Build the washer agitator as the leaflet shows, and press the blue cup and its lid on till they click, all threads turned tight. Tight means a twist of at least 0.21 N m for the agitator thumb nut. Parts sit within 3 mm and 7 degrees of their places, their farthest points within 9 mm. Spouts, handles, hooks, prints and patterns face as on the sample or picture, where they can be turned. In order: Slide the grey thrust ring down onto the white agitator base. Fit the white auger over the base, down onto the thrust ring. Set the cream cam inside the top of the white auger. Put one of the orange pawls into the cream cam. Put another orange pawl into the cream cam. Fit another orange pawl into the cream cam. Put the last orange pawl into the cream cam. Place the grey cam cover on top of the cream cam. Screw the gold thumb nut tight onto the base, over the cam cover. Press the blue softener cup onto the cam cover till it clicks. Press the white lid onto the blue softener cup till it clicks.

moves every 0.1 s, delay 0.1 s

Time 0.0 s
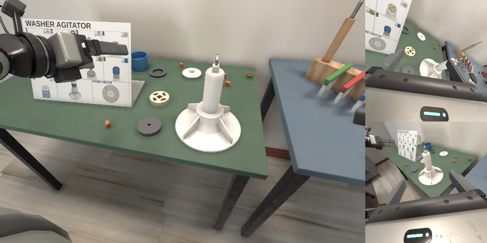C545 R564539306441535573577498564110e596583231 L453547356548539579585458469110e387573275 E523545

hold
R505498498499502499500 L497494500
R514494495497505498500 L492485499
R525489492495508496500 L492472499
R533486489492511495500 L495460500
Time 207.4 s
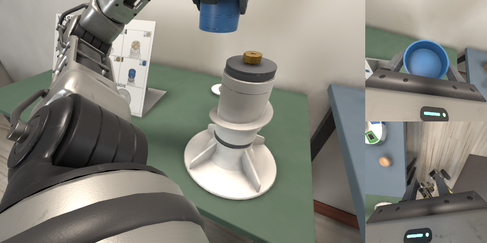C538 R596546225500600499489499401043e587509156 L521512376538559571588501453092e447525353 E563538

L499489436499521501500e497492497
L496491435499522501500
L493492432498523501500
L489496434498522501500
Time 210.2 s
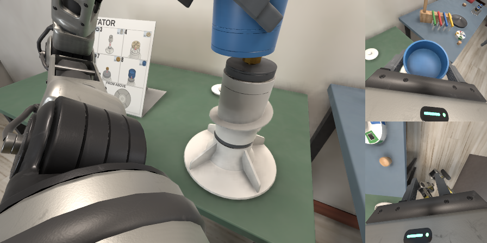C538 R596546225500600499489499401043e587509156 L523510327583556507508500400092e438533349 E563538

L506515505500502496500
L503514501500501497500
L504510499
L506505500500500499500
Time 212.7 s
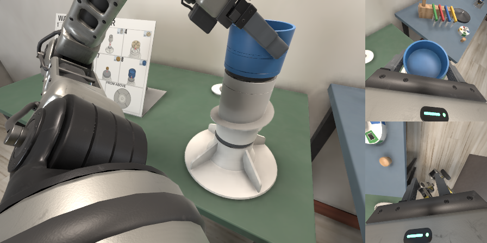C538 R596546225500600499489499401043e587509156 L530519330581559504505500400092e436535348 E563538

hold
L500500500500500500500
hold
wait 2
L500500500500500500514
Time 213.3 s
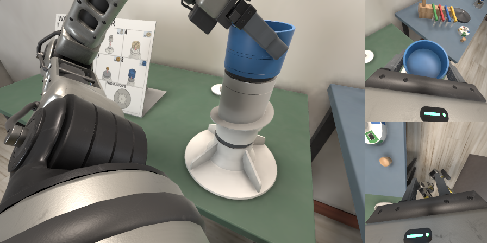C538 R596546225500600499489499401043e587509156 L530519330581559504505500400092e436535348 E563538

hold
hold
hold
L500500500
L495494499500501502500
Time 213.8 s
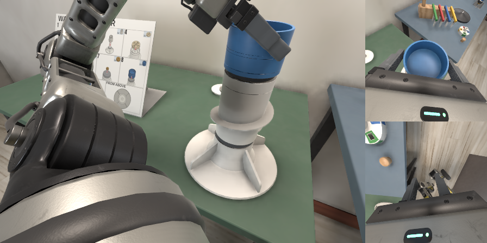C538 R596546225500600499489499401043e587509156 L530519330581559504505500400106e436535348 E563538

L488486498
L485482498501500501500
L484481499
L489481501500498501500
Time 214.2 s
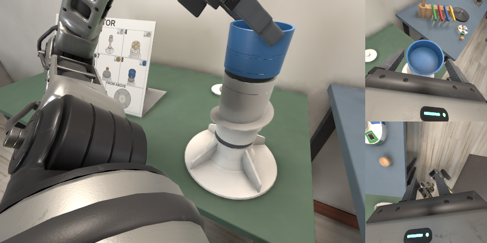C538 R596546225500600499489499401043e587509156 L525513329579561504504501400106e437533349 E563538

L497481503500495501500
L509478505499490502500
L519475508499486503500
L523481507500487503500
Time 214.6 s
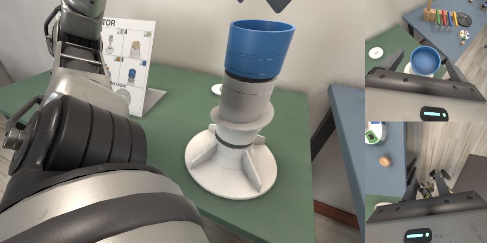C538 R596546225500600499489499401043e587509156 L526503331577563512515500401106e443526351 E563538

L521490505500489502500
L512496503500493501500
L504499501
hold
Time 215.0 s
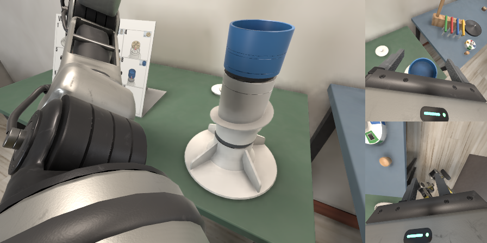C538 R596546225500600499489499401043e587509156 L533499333573565522528501404106e454515353 E563538

L500500500
hold
R500496500e500497500 L500496500e497496499
R500489500e500489500 L500489500e497488499
R500481500e500481500 L500481500e500482500
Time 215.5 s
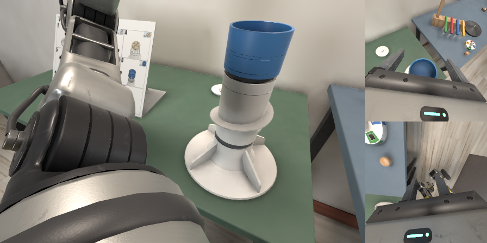C538 R596546225500600499489499401043e587509156 L533499333573565522528501404106e453515353 E563538

R500476500e500478500 L500476500e502478500
R500476500e500478501 L500476500e502478500
R499479500e500480500 L500479500e500479500
R499485500e500482499 L500485500e497483500
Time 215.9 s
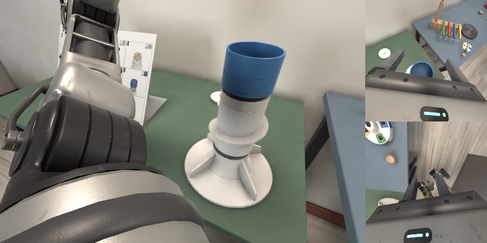C538 R596544225500600499489499401043e587509156 L533497333573565522528501404106e454515353 E563538

Re500490499 Le497491501
L500499500
R501500500
hold
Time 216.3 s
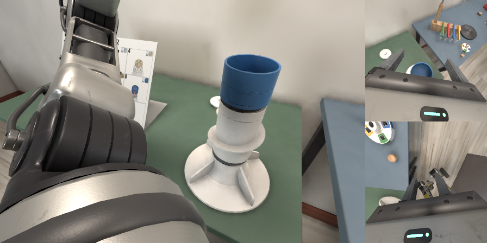C538 R596546225499600499489499401043e587509156 L533500333573565522528501404106e453515353 E563538

hold
L502507508500500500496
L504515516500499500489
L506524526499497501500
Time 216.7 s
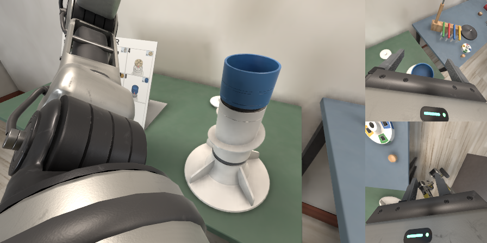C538 R596546225500600499489499401043e587509156 L533501335573565522529501404095e453516353 E563538

L507530533499497501493
L506536539500497502500
L505539543500496502494
L503540544499496502500
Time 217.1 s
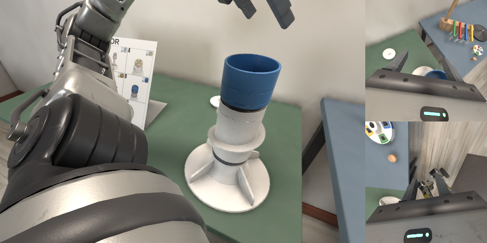C538 R596546225500600499489499401043e587509156 L536516350570567525533501406082e447525353 E563538

L501540544499496501494
L500540544500495501500
L500539544500495502495
L499540544499496502500
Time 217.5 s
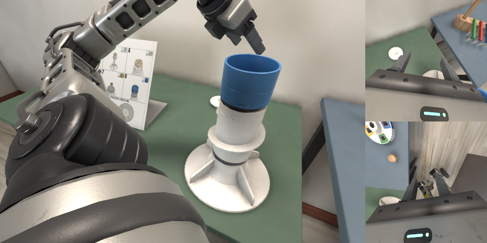C538 R596546225500600499489499401043e587509156 L537534370567569529539500408071e439532350 E563538

L498540543499496501495
L497540543499496501500
L497541542499496501495
L498542542499496501500
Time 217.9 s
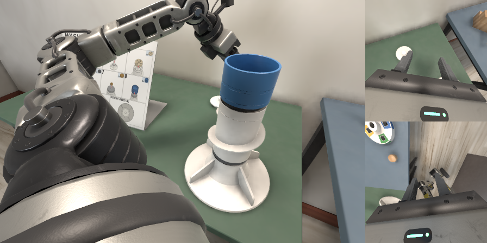C538 R596546225500600499489499401043e587509156 L537552389563571531545500410061e437533348 E563538

L498543541499496502494
L499544539499496502500
L500544536500496501495
L501542530500496501500
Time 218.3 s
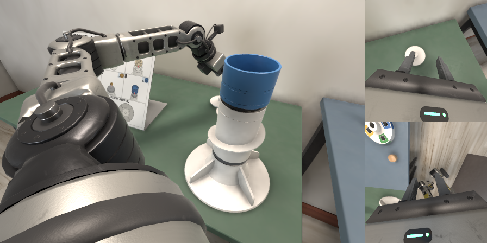C538 R596546225500600499489499401043e587509156 L536571407559573534550500413050e441532351 E563538

L503538524499496501500
L504529515
L504520508500498500500
L502510503
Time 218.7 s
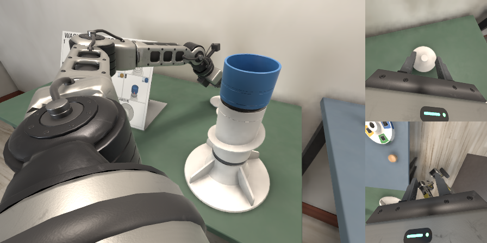C538 R596546225500600499489499401043e587509156 L536587416557574536554500416050e448532354 E563538

L501503501500500500497
hold
hold
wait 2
L505506501
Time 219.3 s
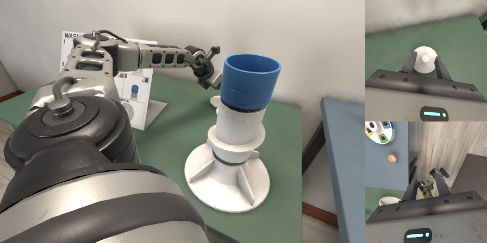C538 R596546225500600499489499401043e587509156 L537588417557574536554500416047e450533354 E563538

L509513503
L510517504
L506517503
L504516501
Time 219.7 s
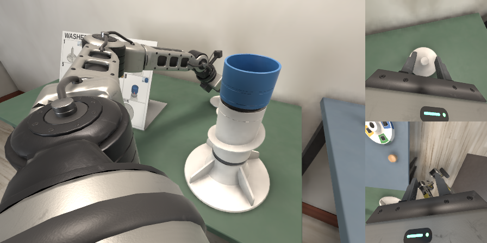C538 R596546225500600499489499401043e587509156 L540593418557574536554500416047e454533355 E563538

L502514501
L501508501
hold
hold
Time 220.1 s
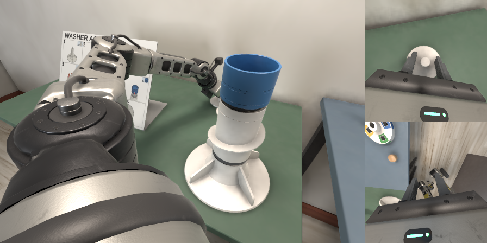C538 R596546225500600499489499401043e587509156 L541599419557574536554500416047e457534356 E563538

L500500499500500500471
hold
hold
hold
